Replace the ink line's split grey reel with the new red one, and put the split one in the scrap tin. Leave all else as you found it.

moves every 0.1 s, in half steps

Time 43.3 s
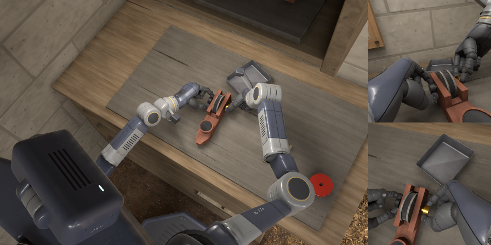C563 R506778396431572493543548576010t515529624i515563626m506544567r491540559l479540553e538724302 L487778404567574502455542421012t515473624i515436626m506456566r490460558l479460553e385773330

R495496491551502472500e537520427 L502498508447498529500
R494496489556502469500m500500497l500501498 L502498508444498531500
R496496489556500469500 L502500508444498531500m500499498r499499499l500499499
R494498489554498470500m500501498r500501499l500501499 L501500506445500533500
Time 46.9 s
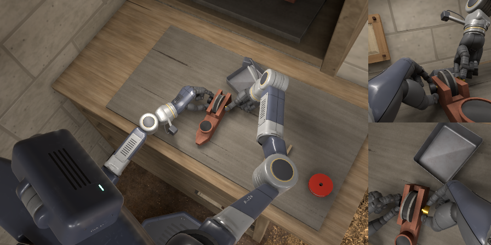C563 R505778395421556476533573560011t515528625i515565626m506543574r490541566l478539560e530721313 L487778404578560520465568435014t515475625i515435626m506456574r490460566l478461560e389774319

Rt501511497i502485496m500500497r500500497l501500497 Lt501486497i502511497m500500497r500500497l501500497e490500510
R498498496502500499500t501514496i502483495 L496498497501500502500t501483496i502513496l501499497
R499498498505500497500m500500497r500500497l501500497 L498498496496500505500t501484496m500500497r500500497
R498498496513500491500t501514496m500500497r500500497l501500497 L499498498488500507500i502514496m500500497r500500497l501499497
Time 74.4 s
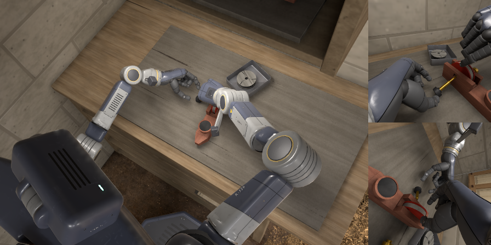C563 R493765397522590537414500551017t515524625i515569626m506543574r490540566l479539559e534676308 L472778414556573462433513427023t515480624i515427625m507456574r490460566l478461559e381764356

L489524506462462493500
L494518501468470492500
L496510497481482494500
L500504496
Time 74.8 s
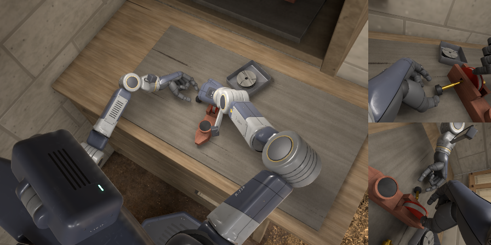C563 R494765397522590537414500551017t515524625i515569626m506543574r490540566l479539559e534676308 L471781415567563460448500414023t515480624i515427625m507456574r490460566l478461559e382768349

L501500497500498500500
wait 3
R500500496
L501496497
hold
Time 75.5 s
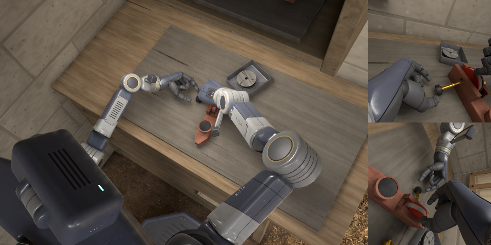C563 R494765397522590537414500551017t515524625i515569626m506543574r490540566l479539559e534676308 L471781415567563460449500414023t515480624i515427625m507456574r490460566l478461559e382768349

R501498497 L501498497
hold
hold
R501514502 L512510489
R504528507t500506500i500495500 L523520483501502502500t500495500i500505500
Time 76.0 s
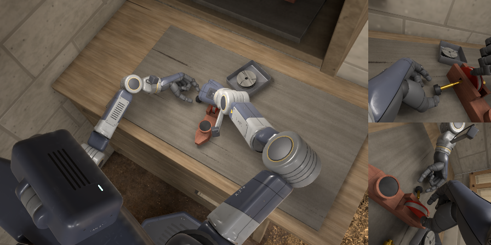C563 R494768398522590537414500551017t515524625i515569626m506543574r490540566l479539559e534677308 L473783413567563460448500414023t515480624i515427625m507456574r490460566l478461559e382768348

R505528509t500507500i500494500 L523522483t500494500
R506520506t500507500i500494500 L518516488500500500500i500506500
R501510502t500505500i501494500 Lt500495500i500506500
R499502498t500505500i501494500 L502500495t500496500i500506500
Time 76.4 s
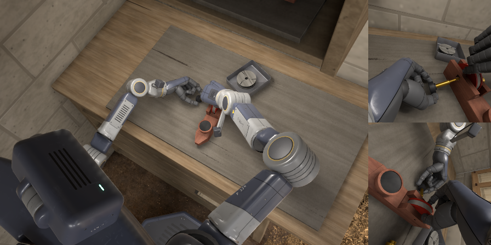C563 R495771399522590537414500551007t515531625i515563626m506543574r490540566l479539559e534682310 L476786411566563460448500415014t515474625i515433626m507456574r490460566l478461559e384769347

Rt500503499i500496499r500500499 Lt500501500i500502500
Rt501508497i501493497m500500498r500500498l500500499 Lt501496499i501505498m500500499
Rt501512496i501489496m500500497r500500497l501500497 Lt501491498i502509497m500500497r500500497l501499498
Rt501513496i502489496m500500497r500500497 Lt501487497i502511497
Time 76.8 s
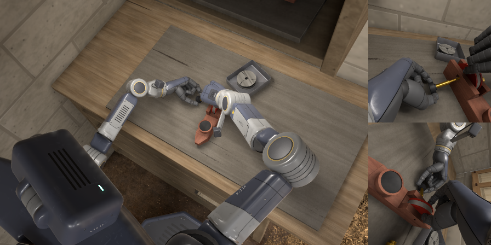C563 R495772399522590537414500551006t515532624i515562625m506544572r490540564l479539558e534682310 L476786411566563460448500415013t515474624i516435625m507456572r490460564l479460558e384769347

Rm500500497r500500497l501501497 L499498498501500502500m500500497r500500497l501500497
R499496498m500500497r500500497 L499492498505500509500i501511497m500500497r500500497l500500498
R499494498m500500497r500500497l500500498 L499484498510500515500m500500497l500500498
R500496500m500500497r500500497l500500498 L501478497514500522500m500500497r500500497l500500498
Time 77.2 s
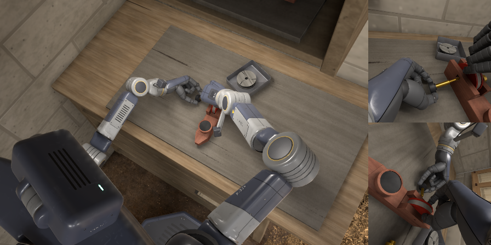C563 R495771399522590537414500551006t515532624i516562625m507544569r490540561l479540555e534682310 L476784412561570463448500414012t515473624i515435625m507456569r490460561l479460555e384768348

R500498500 L501476497514500526500
R500500500m500500497r500501497l500501498 L503474496517500527500m500500497r500499497l500499498e496482534
L503474496518500529500e498480538
Rm500500497l500501498 L501476497516500525500m500500497r500499498l500499498e503482535
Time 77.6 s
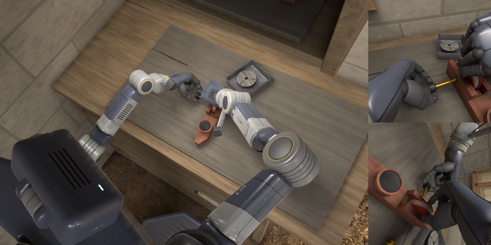C563 R495772400522590537414500551006t515532624i516562625m507544566r490541558l479541552e534682310 L476780412544586473448500414012t515473624i515435625m507456565r490459558l478459553e383765355

Rr499501499 L501482497512500518500e504486528
L500490496506500511500m500499498r500499498l500499498
Rm500501498r500501499
hold
Lr499498499
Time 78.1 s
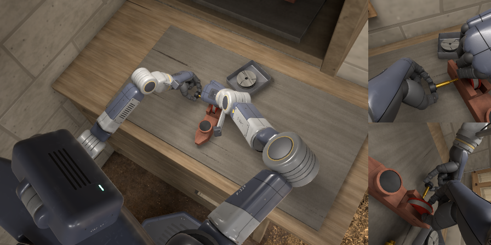C563 R495772400522590537414500551006t515532624i516562625m507545563r490542556l478541551e534682310 L476778412538589477448500414013t515473624i515435625m507455563r490458556l478458551e383763358

Rr499502499 L499498498499498498500
L501500497497496495500
L503500496498496492500
L506500494501498493500
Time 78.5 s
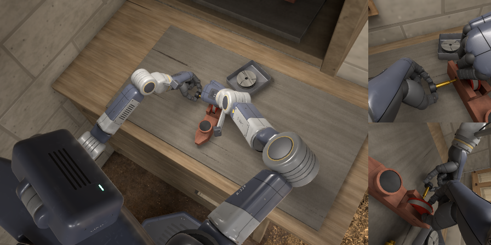C563 R495772400522590537414500551006t515532624i516562625m507545562r489543556l478542551e534682310 L476778412542588476450500413013t515473624i515435625m507455563r490457556l478458551e383764357

L509498491506500494500
L513498486511500494500
L515498485512500493500
L516500484512500493500
